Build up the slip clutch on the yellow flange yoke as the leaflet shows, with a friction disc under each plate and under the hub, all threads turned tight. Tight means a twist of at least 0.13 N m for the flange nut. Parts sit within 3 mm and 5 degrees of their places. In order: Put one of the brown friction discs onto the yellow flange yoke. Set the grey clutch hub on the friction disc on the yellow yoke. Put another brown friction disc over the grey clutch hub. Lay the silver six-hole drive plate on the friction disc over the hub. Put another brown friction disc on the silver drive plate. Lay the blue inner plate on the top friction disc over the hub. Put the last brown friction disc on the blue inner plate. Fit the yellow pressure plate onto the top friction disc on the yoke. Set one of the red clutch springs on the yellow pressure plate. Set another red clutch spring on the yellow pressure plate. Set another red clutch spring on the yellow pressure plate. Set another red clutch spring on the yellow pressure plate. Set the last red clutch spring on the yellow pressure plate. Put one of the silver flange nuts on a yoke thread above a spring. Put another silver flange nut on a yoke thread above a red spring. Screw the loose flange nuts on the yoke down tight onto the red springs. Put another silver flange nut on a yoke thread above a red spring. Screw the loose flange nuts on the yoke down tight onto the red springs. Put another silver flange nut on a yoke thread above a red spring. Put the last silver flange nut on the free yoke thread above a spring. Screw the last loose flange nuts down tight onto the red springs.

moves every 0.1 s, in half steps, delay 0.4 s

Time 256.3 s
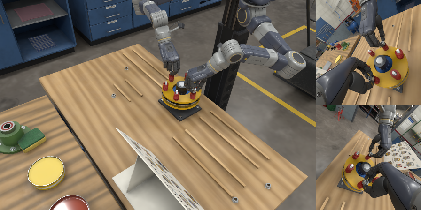C544 R524682497501600500546499411011t514535624i523563625m507560624r490541559l479541554e484644592 L547682467499600498599501490012t515469624i523442625m506442625r490458558l479459553e646654478

Rt500499500i500501500m501501500r500500501 Lt500501500i500499500m500499500l500500501
Rt500498500i500503500m501503500r500500501 Lt500502500i500498500m500498500l500500501
Rt500496500i499504500m500504500 Lt500503500i500496500m500496500
Rt500495500i499504500m500505500 Lt501504500i500495500m500495500
Rt500493500i500504500m500509501r500500502l500500502 Lt501506500i500492500m500491500r500502503l501501502
R502500502t501494500m500509502 Lt500503500r500503504l501502503
Rm500504501 Lr500501506l500501502
Rm500500501r500500502l500500502 Lm500498500l500500502
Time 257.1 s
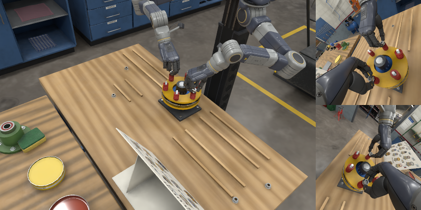C544 R523682498501600500546499411016t514533624i523565625m507561623r490541560l479541554e484644592 L547683467499600498599501490017t514471624i524439625m506440625r490458558l478459553e646654478

R498498500 L502498498r500499503
R485498489r500500502l500500502 L505498480502500500500r500500502l501500502
R474498476500500502500r500500502 L510496463504500498500
R484498471l500499501e510488475 L516498469l500500502e504488498
